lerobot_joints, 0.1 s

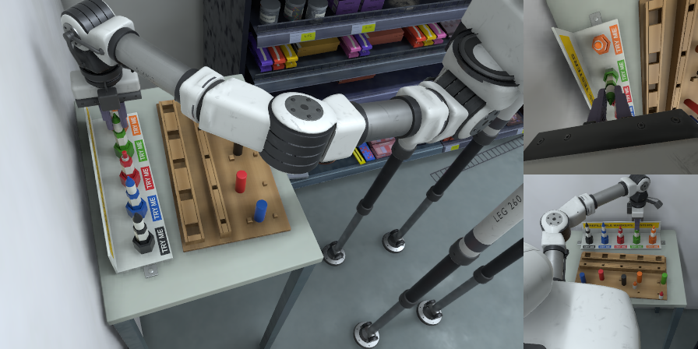R joints -15 101 95 68 78 90 36, 836 -205 116, 0 1 -100, -100 -2 0, 16. Torso joints 636. Base. Camera 787 392 776, -25 -52 -82, -95 28 11
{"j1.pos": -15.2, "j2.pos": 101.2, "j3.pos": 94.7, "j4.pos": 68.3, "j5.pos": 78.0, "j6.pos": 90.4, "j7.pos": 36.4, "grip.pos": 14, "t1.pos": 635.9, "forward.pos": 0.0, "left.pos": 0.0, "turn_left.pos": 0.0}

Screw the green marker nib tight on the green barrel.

{"j1.pos": -15.3, "j2.pos": 100.4, "j3.pos": 93.4, "j4.pos": 68.3, "j5.pos": 79.3, "j6.pos": 91.2, "j7.pos": 62.8, "grip.pos": 7, "t1.pos": 635.9, "forward.pos": 0.0, "left.pos": 0.0, "turn_left.pos": 0.0}
